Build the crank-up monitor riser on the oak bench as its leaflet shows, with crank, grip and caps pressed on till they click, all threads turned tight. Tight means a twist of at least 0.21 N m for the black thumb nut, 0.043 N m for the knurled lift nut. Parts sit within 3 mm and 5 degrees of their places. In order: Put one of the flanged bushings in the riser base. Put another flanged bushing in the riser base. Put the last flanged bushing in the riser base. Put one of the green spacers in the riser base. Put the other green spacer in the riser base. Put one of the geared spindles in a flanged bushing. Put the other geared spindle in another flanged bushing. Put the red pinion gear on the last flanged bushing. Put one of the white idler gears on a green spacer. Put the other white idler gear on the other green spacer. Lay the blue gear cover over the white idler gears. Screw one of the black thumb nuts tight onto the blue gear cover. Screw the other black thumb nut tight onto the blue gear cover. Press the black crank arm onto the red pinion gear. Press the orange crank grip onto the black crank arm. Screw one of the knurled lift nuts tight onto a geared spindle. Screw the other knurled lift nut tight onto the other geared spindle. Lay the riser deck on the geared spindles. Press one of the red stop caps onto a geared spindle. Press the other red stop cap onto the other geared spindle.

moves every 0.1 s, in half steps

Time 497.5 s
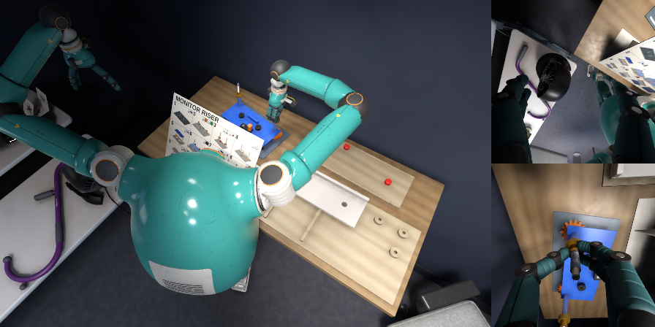C558 R525723447501600500439501421009t500487644i512513645m488512645e572655391 L365664438500600500599500483126t500575645i512426647m488426647e326640384

R504512498500566500500t500513495i500492498m500493498
R504512498500552500500i500491498
Ri500492498
Rt500511495m500494498
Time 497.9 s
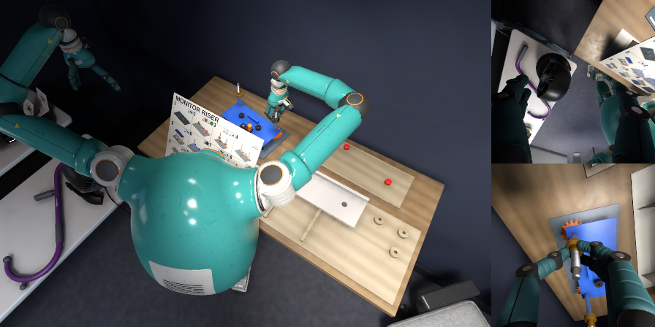C558 R525723447501600500418501442008t500487644i512513645m488513645e573655391 L365664438500600500599500483126t500575645i512426647m488426647e326640384

R502510499500500500500t500510496i500493498
R502510499500506500500t500509497i500494499m500495499
R501512497500538500500e499494498
R501512497499566498500t500508497i500495499m500496499
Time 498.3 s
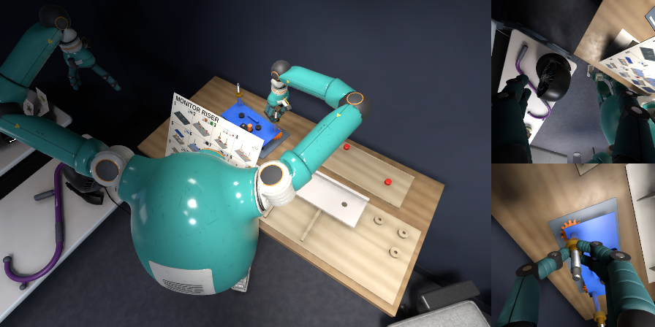C558 R525723447501600500409501458009t500487645i512513645m488512645e572654391 L365664438500600500599500483126t500575645i512426647m488426647e326640384

R502512499499552498500
R502512499t500507497i500496499m500497499
Rt500506497m500498499
R502510499500500500500i500497500
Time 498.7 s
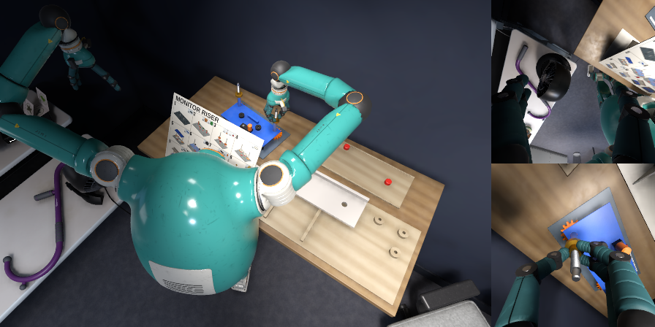C558 R525723447501600500404501474009t500487644i512513645m488513645e572654391 L365664438500600500599500483126t500575645i512426647m488426647e326640384

R502510499498502501500t500507497
R502510499498514501500t500510496i500495499m500496499
R502512499500526500500t500511495i500493498m500494498
R502512499499520498500m500493498
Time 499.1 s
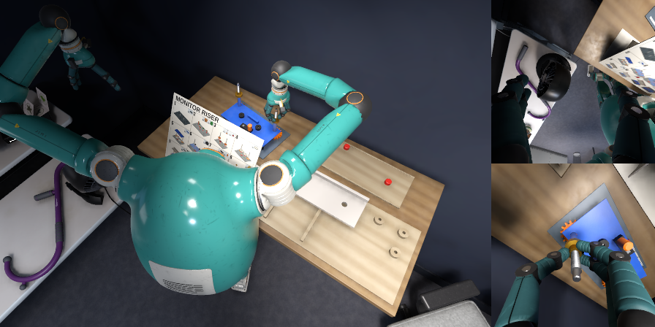C558 R525723447500600500401500486009t500487644i512512645m488513645e572654390 L365664438500600500599500483126t500575645i512426647m488426647e326640384

R502510499499508498500t500511495
Rt500512495
hold
R502510499500502500500
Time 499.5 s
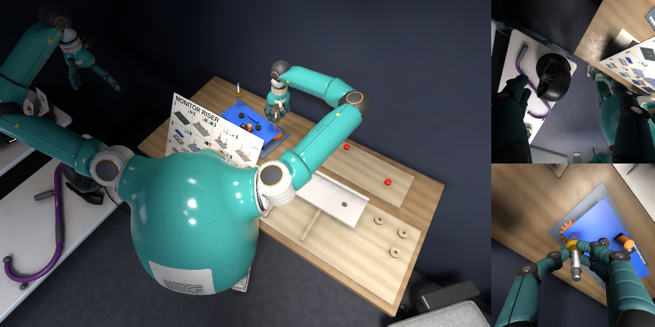C558 R525723447501600500401501487008t500487644i512512645m488513645e572654391 L365664438500600500599500483126t500575645i512426647m488426647e326640384

R502512499500510500500
R502512499499516498500
R502512499499512498500
hold
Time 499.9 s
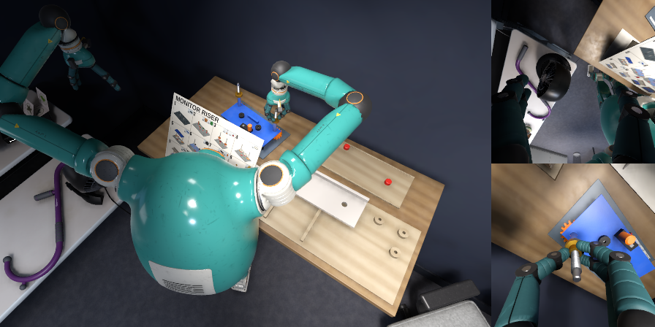C558 R525723447501600500400501496008t500487644i512512645m488513645e572654390 L365664438500600500599500483126t500575645i512426647m488426647e326640384

hold
R503506501
R503502501t500509496i500495499m500495498
R502500499t500503499i500498500m500498500
R502498499t500499500i500501500m500501500
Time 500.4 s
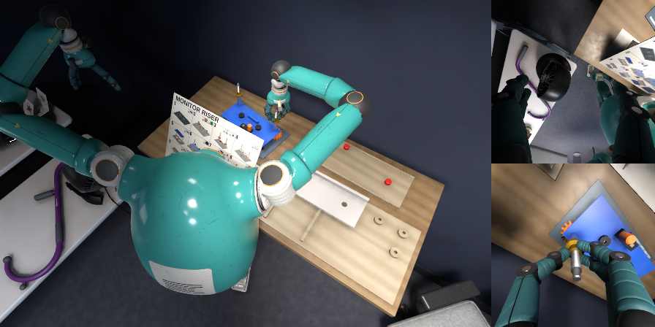C558 R525723447501600499400501496009t500487644i512513645m488513645e572653390 L365664438500600500599500483126t500575645i512426647m488426647e326640384

Rt500498500i500502500m500502500
Rt500497500i500503500m500503500
Rt500497500m500503500
hold
Rm500501500
R500500500500502500500m500499500
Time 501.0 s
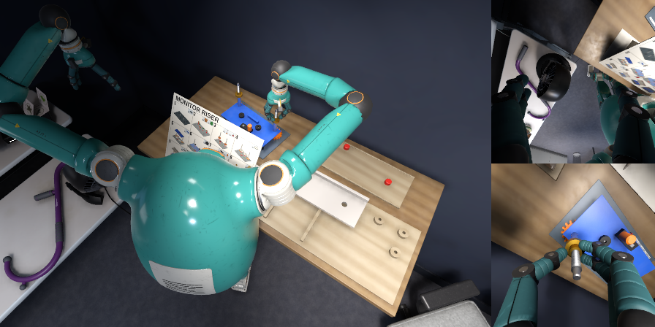C558 R525723447501600500400501496017t500483645i512516646m488517645e572653390 L365664438500600500599500483126t500575645i512426647m488426647e326640384

hold
R500500500500500500500
Rt500502501i500498501m500499501
Rt500503501i500497501m500498501
R500502500
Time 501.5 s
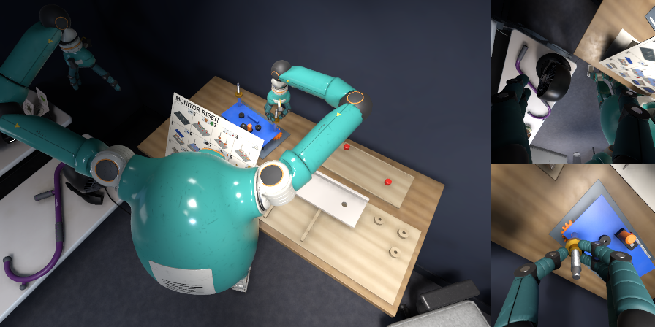C558 R525723447501600500400501497014t500485645i512515647m488515646e572653390 L365664438500600500599500483126t500575645i512426647m488426647e326640384

Rt500501500i500499500m500500501
R500502500500502500500t500504498i500497499m500498499
R500502500500506500500t500505497i500496498m500497498
R500502500500508500500t500503499i500497499m500498499
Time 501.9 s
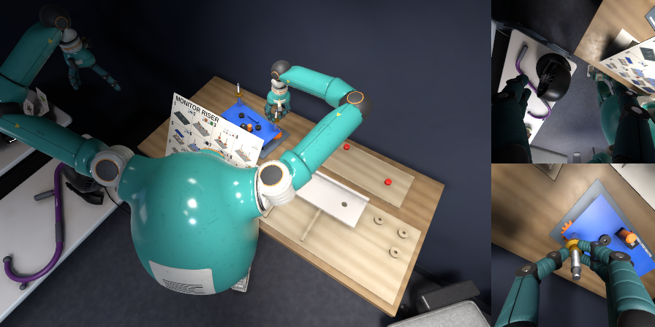C558 R525723447501600500400501499011t500486644i512514646m488514646e572653390 L365664438500600500599500483126t500575645i512426647m488426647e326640384

R500500500500508500500t500504498i500497498m500497499
R500500500500508500500t500505498i500496498m500496499
hold
Rt500507498i500494499m500495499
hold
Ri500494498
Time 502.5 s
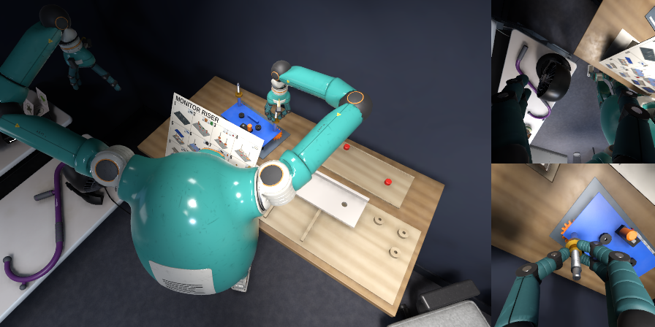C558 R525723447501600500400501504010t500487645i512513646m488514646e572653390 L365664438500600500599500483126t500575645i512426647m488426647e326640384

R500500500500502500500t500507497i500493498m500494498
R500500500500508500500i500494498
R500500500500512500500
hold
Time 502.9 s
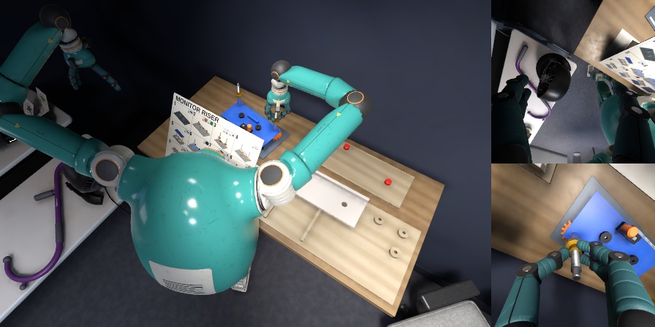C558 R525723447501600500400501509009t500487645i512513646m488514646e572653390 L365664438500600500599500483126t500575645i512426647m488426647e326640384

Rt500506498i500495498m500495498
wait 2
R500500500500502500500t500503499i500497499m500498499
Rt500501500i500500501m500500501
Rt500499500i500502500m500502500
Rt500497500i500503500m500503500
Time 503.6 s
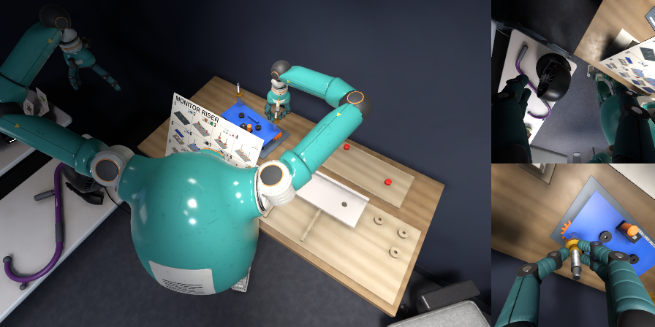C558 R525723447501600500401501510012t500486645i512514647m488515647e572653390 L365664438500600500599500483126t500575645i512426647m488426647e326640384

Rt500496499i500504499m500504499
Rt500494500i500505500m500505500
Rm500503500
hold
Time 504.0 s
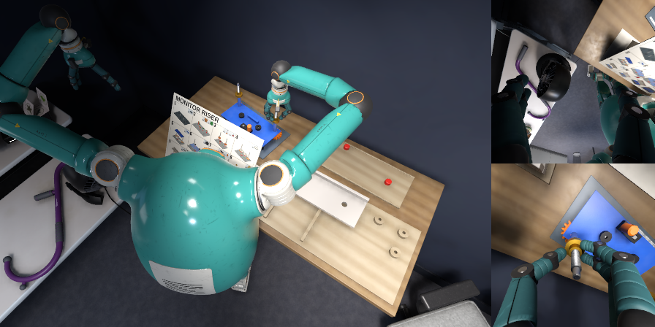C558 R525723447501600500401501510022t500481645i512519646m488519646e572653390 L365664438500600500599500483126t500575645i512426647m488426647e326640384

R500498500m500501500
R500482500t500499500i500501500
R501462502
R501442502
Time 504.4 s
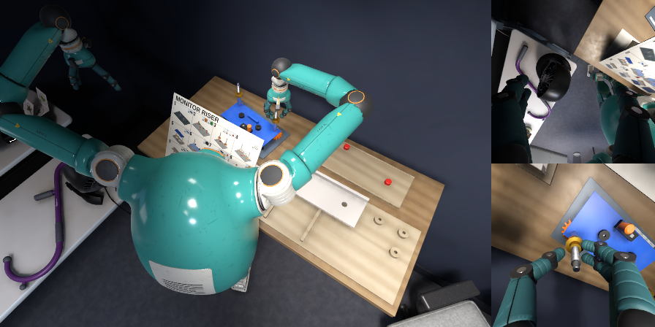C558 R525719447501600500401501510024t500479645i512520646m488520646e572652389 L365664438500600500599500483126t500575645i512426647m488426647e326640384

R500428500
R500418500
R500416500e489464494
R500424500e487464495
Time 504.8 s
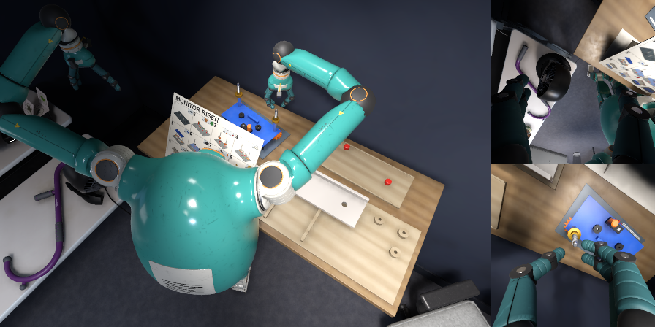C558 R525702447501600500401501510024t500479645i512520646m488520646e571645388 L365664438500600500599500483126t500575645i512426647m488426647e326640384

R500432500
R500446500
R498456501
R498474501
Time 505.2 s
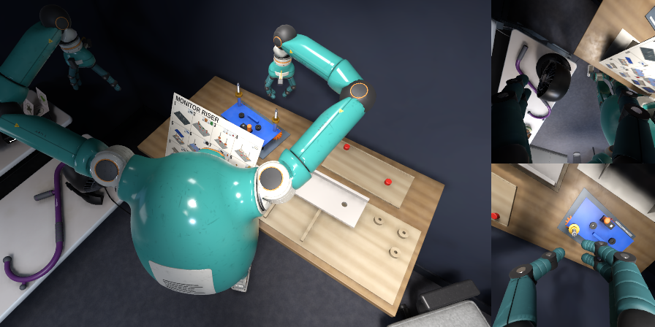C558 R525690447501600500401501510024t500479645i512520646m488520646e569640387 L365664438500600500599500483126t500575645i512426647m488426647e326640384

R500492500
hold
hold
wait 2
B497504500
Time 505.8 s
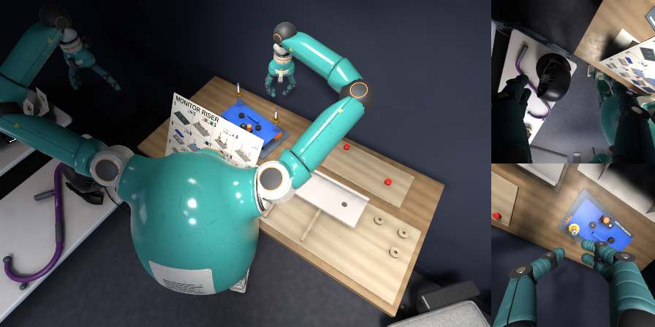C558 R525688447501600500401501510024t500479645i512520646m488520646e569640387 L365664438500600500599500483126t500575645i512426647m488426647e326640384

B492511501
B487519501
B482525502
B479529502
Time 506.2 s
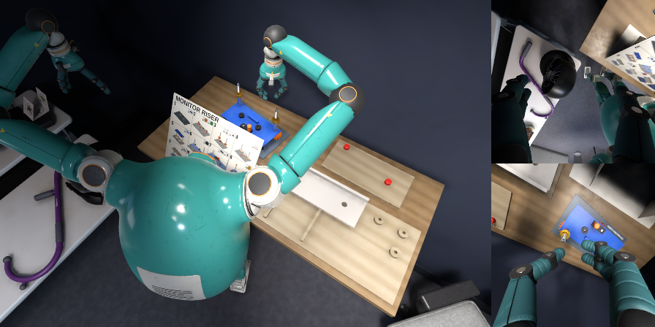C558 R515688443501600500400501510024t500479645i512520646m488520646e561640384 L355664433500600500599500484126t500575645i512426647m488426647e318640380

B477532502
B477532502
B479530503
B481526502
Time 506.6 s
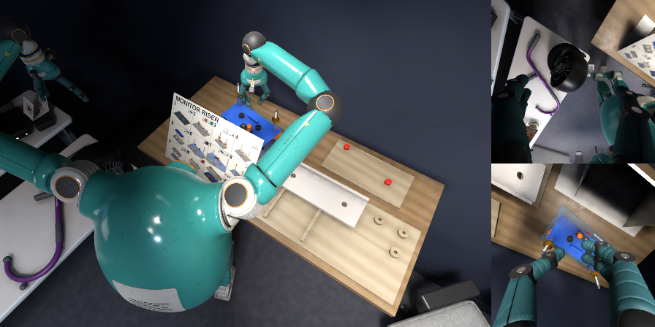C558 R499688436501600500400501509024t500479645i512520646m488520646e546640377 L339664425500600500599500484126t500575645i512426647m488426647e303640372

B485521502
B490514501
B496507500
hold
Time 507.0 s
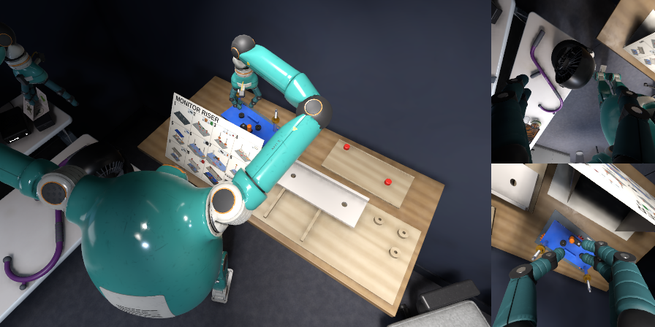C558 R493688433501600500400501509024t500479645i512520646m488520646e538640374 L333664422501600500599499484126t500575645i512426647m488426647e295640367

hold
hold
hold
hold
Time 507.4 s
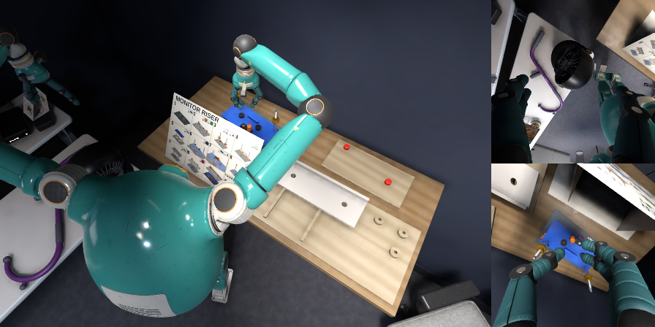C558 R494688433501600500400501509024t500479645i512520646m488520646e538640374 L334664422500600500599500484126t500575645i512426647m488426647e295640368

hold
hold
R500488500
R500474500
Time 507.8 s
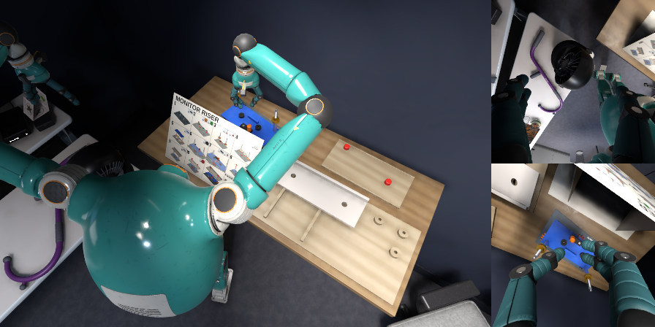C558 R494687433501600500400501509024t500479645i512520646m488520646e538640374 L334664422500600500599500484126t500575645i512426647m488426647e295640368

R500468500
R500472500
R500484500
hold
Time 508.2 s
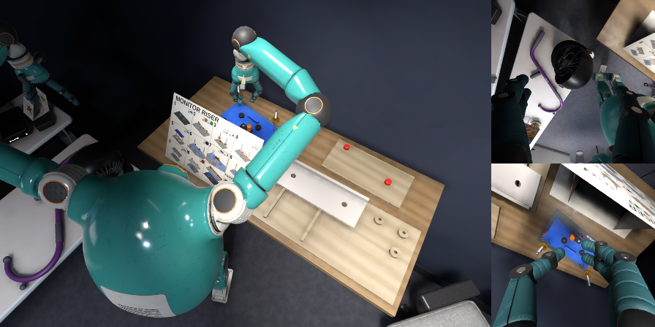C558 R494682433501600500400501509024t500479645i512520646m488520646e537638374 L333664422500600500599500484126t500575645i512426647m488426647e295640368

R500500500
hold
Rt500499501m500501501
Rt500487503i500513503m500513503
Rt500460502i500539502m500539502
Rt500435490i500566491m500566491
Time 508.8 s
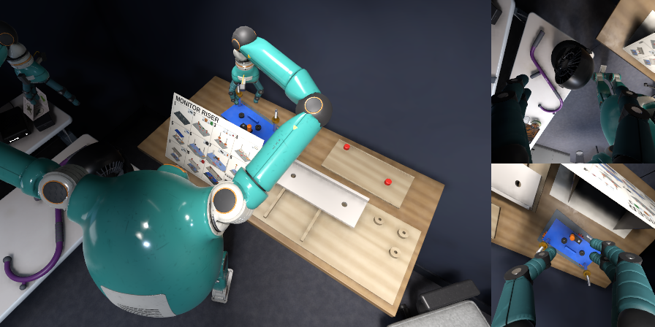C558 R494682433501600500400501509071t500455649i512543650m488543650e537638374 L334664422500600500599500484126t500575645i512426647m488426647e295640368

Rt500435479i500566481m500566481
Rt500456479i500546480m500546480
Rt500478485i500524485m500523485
Rt500494495
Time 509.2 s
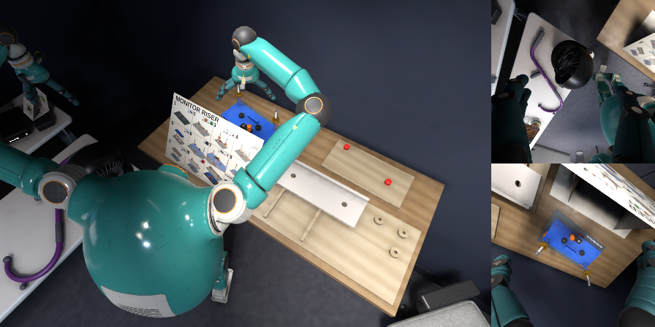C558 R494682433501600500400501509126t500401629i512600630m488600630e537638374 L333664422500600500599500484126t500575645i512426647m488426647e295640368

Rt500494494
Rt500498497i500501499
R503500503t500503502i500495503m500495503
R520498515500498500500t500512510i500487509m500487509
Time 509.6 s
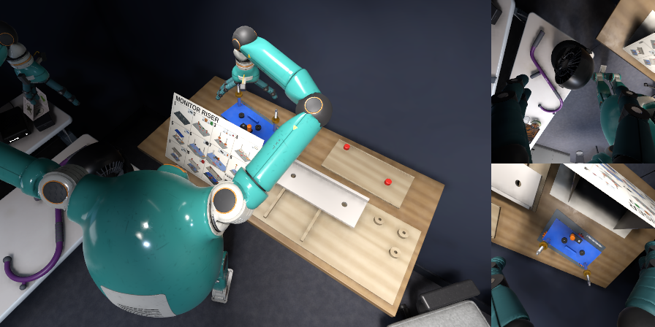C558 R495682434501600500400501509126t500400627i512599631m488599631e537638374 L333664422500600500599500484126t500575645i512426647m488426647e295640368

R540496526500496500500i500487508m500487508
R565504523502490499500t500511509i500488507m500488507
R587516514504482498500t500510507i500491505m500491505
R599530495503476497500t500504503i500494504m500495503
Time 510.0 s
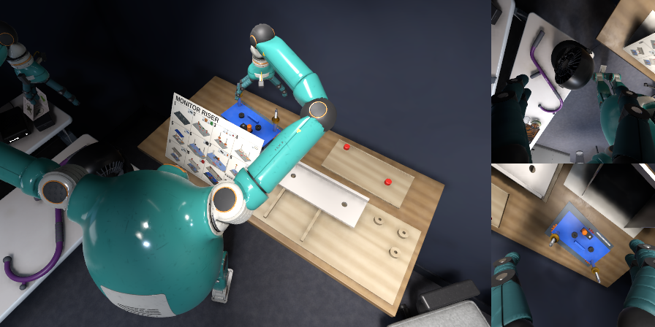C558 R510684438501600501400501499126t500414638i512586639m488585640e540640372 L333664422500600500599500484126t500575645i512426647m488426647e295640368

R598538478503472497500t500504503m500497503
R594544465505470496500t500499499i500501499m500502499
R589548458505470496500t500508504i500495502m500495502
R585550451502470495500t500502501i500498501m500498501
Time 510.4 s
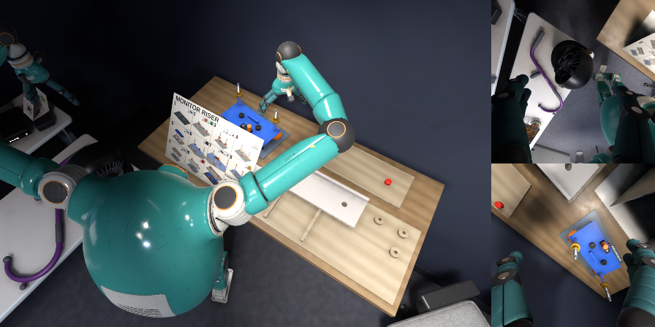C558 R530694430503600504403504477126t500418641i512582641m488582641e551646359 L334664422500600500599500484126t500575645i512426647m488426647e295640368

R579552447502470495500t500508504i500494503m500493504
R575552442503468497500t500517506i500487505m500486506
R573554439503468497500t500526508i500480507m500479507
R570554436502470495500t500497499i500501500m500501499
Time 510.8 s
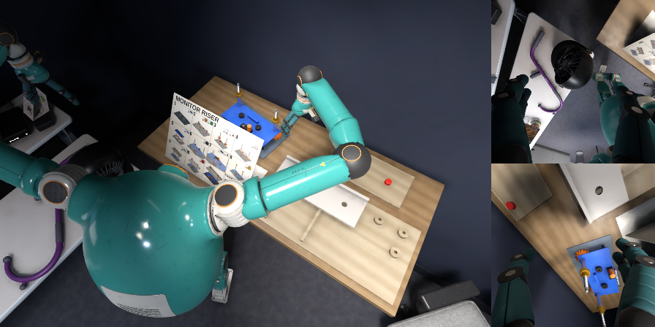C558 R546706417505600506411507455113t500437648i512568647m488567647e558650342 L334664422500600500599500484126t500575645i512426647m488426647e295640368

R566556431502470495500t500484494i500511496m500512495
R562556428502472495500i500514495
R559558425502472495500
R551556422502472495500m500503499
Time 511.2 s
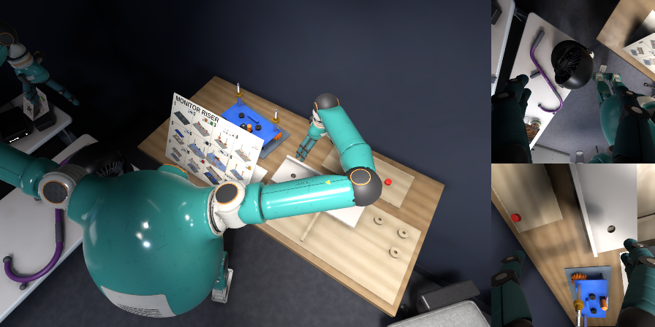C558 R559718401507599509423511437126t500418641i512581642m488581642e559651324 L334664422500600500599500484126t500575645i512426647m488426647e295640368

R544558417500472496500
R533558413500474496500e488498424
R522554413500476496500e485500421
R504546421501482497500
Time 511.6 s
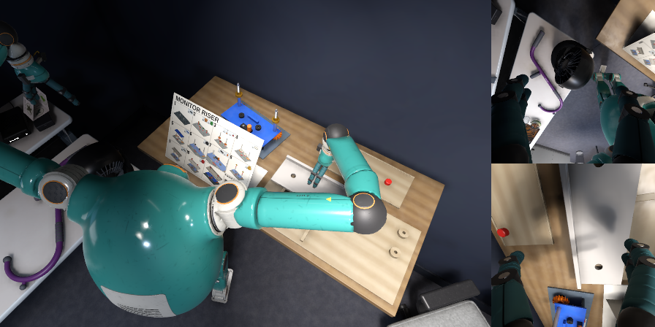C558 R565729385508599510436513425126t500417641i512582642m488582642e557650307 L334664422500600500599500484126t500575645i512426647m488426647e295640368

R490536430501488497500
R484522450
R484512470500498500500
R489506485
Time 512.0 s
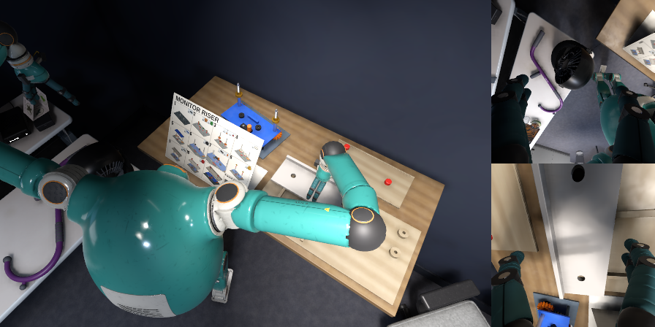C558 R563735374509599511440514421126t500417641i512582642m488582642e553649298 L333664422500600500599500484126t500575645i512426647m488426647e295640368

hold
hold
hold
hold
R497528497
